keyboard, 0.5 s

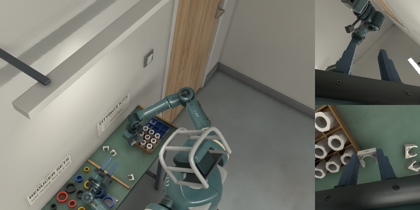R -11 1679 1049, -1 100 1, -72 0 -69, 33. L -104 1564 851, 53 -34 78, -56 -83 2, 42. Base. Camera 1764, 6 78 62, 100 -8 0

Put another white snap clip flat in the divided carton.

R> d85 f1 w81 e20 x4
